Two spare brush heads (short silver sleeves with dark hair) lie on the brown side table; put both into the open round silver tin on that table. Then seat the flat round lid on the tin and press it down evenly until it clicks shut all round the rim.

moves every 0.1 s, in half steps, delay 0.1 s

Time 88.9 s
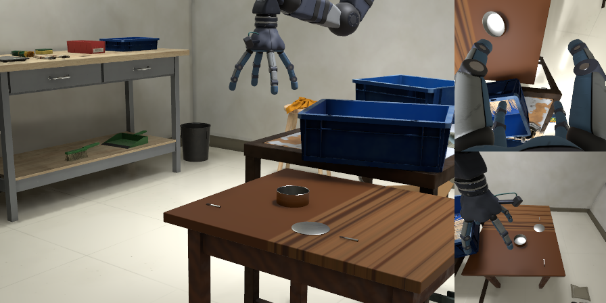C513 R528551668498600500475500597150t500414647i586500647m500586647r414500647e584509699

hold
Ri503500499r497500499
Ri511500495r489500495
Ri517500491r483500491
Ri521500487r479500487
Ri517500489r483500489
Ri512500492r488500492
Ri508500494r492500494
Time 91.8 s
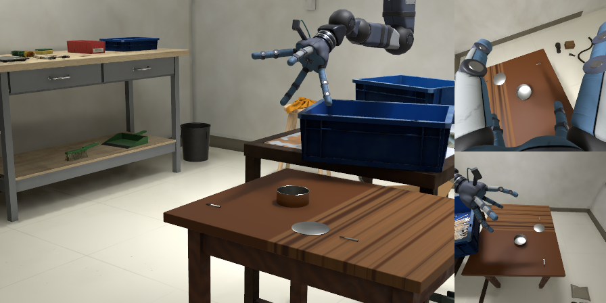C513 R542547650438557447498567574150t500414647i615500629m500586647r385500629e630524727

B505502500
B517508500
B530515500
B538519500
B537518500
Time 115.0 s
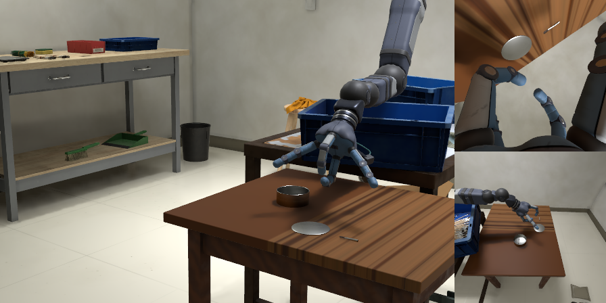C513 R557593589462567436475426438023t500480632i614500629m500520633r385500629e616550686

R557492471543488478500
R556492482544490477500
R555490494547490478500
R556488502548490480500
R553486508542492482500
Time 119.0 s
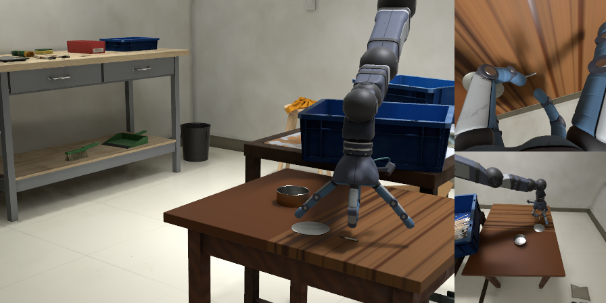C513 R569613564496599490474489404023t500480632i614500629m500520633r385500629e594536632

R500520500e502542504
Re501522502
hold
R499498498
hold
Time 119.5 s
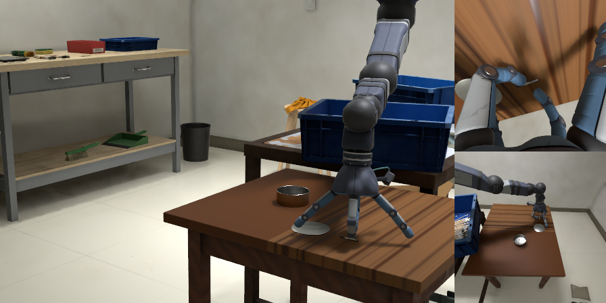C513 R568617564496599490474489404023t500480632i614500629m500520633r385500629e594543632

hold
R499504498500502500500t500503500m500497500
R500508496498506501500t500502499i499500501m500497498r501500501
R500510496498508501500t500501500i501500500m500499500r500500501
R502512499497508499500m500499499
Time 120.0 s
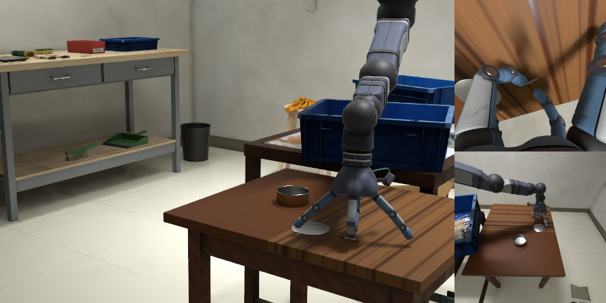C513 R568618564496599490472489405020t500482632i614500629m500518632r385500629e594542632

R499510498497506499500t500502499i497500503m500496498r503500502
R500512500t500499500i499500500m500500501r501500500
R500508500t500502499i499500500m500498499r500500499
R500506500i498500502m500497499r501500500
Rt500502500i497500503r502500502
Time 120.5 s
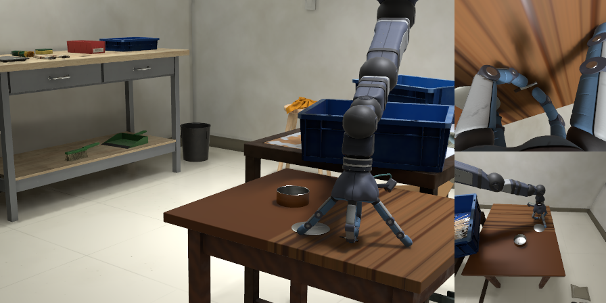C513 R568620563496599488468488406017t500483631i611500632m500516632r390500633e594541631

Ri496500503r503500503
Rt500498503i502500498m500503502r496500497
Rt500499502i505500495m500501502r494500495
Rt500502502m500498502
Rt500503502m500496501r497500497
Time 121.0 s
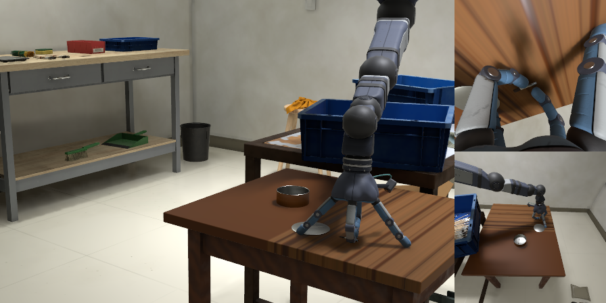C513 R568621563496599488468488406014t500485631i610500633m500515632r387500631e594540631

Rm500495500
Rt500503502i504500496m500495500
Rt500503502m500495500
Rt500503502m500495500
Rt500503502m500495500
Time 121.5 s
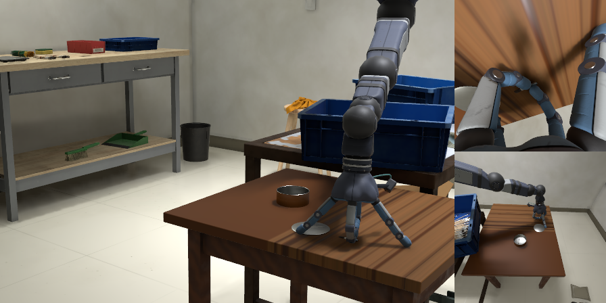C513 R568621563496599488468488406001t500491631i610500633m500508633r388500632e594540631

R501506502t500499500m500498498
Rt500501498i501500499m500495496r500501500
Ri499500501r503500502
Rt500503499i497500503m500495497r505500504
Ri496500503
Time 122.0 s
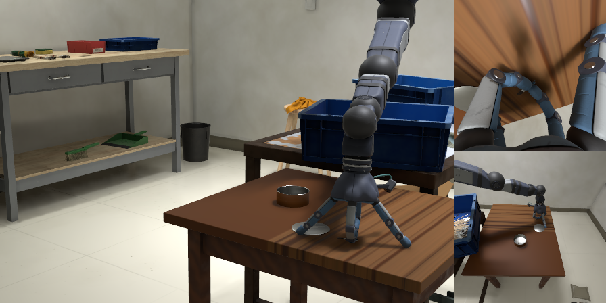C513 R568621563496599488468488406000t500491631i610500633m500507632r390500633e594540631

Ri495500504r504500503
hold
hold
R502502504e503502501
R502492504e501492502
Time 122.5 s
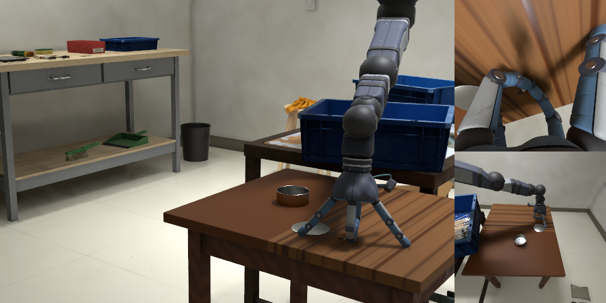C513 R568620563495599488468487406000t500492632i609500634m500507633r393500635e594540631

R502480504e501478502
R501466502500500500500e501468502
R500456500e502468504
R500448500e503474507
R500452500e502470504
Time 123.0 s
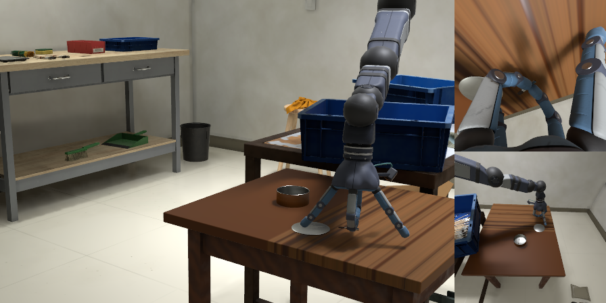C513 R568613563495599488468488406000t500492632i605500637m500507633r398500639e594534631

R501460502e501464502
R500458500e500460500
R500460500e500458500
R500460500e500460500
R501460502e500460500
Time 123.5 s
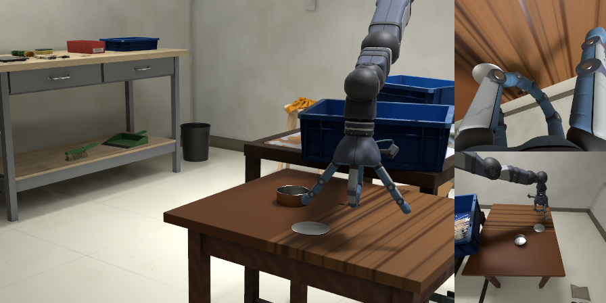C513 R568599563496599488468488406000t500492632i605500637m500507633r398500639e595522632

R500458500e500458500
R500460500e499458498
R500460500t500503497i499500501m500496498r498500498e500458500
R500460500e500456500
R500460500e500456500
